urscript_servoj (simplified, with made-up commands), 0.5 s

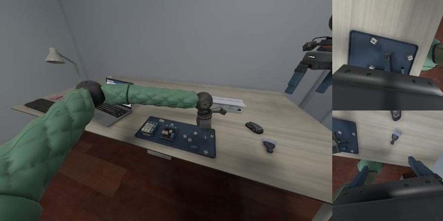R joints 18 113 4 120 121 -97 29, 490 -531 1091, 0 0 -100, 0 -100 0, 110. L joints 95 9 -95 105 99 -68 -18, 577 -268 802, -12 -27 -96, -92 39 0, 14. Torso joints 457. Camera 148 -13 1238, 85 -5 -53, -6 -100 -1
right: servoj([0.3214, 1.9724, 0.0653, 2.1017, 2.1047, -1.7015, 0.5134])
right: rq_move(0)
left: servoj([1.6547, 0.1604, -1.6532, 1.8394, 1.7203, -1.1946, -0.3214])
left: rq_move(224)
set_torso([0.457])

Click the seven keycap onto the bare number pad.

right: servoj([0.3264, 1.9680, 0.0587, 2.1033, 2.1003, -1.7019, 0.5132])
left: servoj([1.6127, 0.3103, -1.5868, 1.7825, 1.8957, -1.5037, -1.3887])
left: rq_move(254)
set_torso([0.458])
